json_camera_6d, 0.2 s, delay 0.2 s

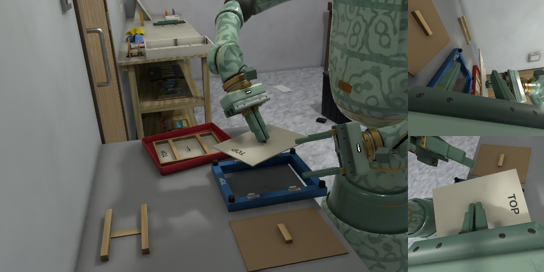R 139 0 862, 42 90 -13, -81 30 -51, 2. L 217 46 777, -98 20 10, -19 -98 5, 63. Base. Camera 506, -6 -90 -43
{"right": {"position": [0.139, 0.000, 0.862], "rotation": [0.416, -0.313, -0.854, -0.808, 0.304, -0.505], "gripper": 0.002}, "left": {"position": [0.217, 0.046, 0.777], "rotation": [-0.105, -0.031, -0.994, -0.191, -0.980, 0.051], "gripper": 0.063}, "base": [0.000, 0.000, 0.000]}

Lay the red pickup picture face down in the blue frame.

{"right": {"position": [0.147, 0.036, 0.876], "rotation": [0.124, -0.247, -0.961, -0.975, 0.150, -0.164], "gripper": 0.000}, "left": {"position": [0.190, 0.099, 0.729], "rotation": [-0.420, -0.457, -0.784, -0.360, -0.709, 0.606], "gripper": 0.071}, "base": [0.000, 0.000, 0.000]}
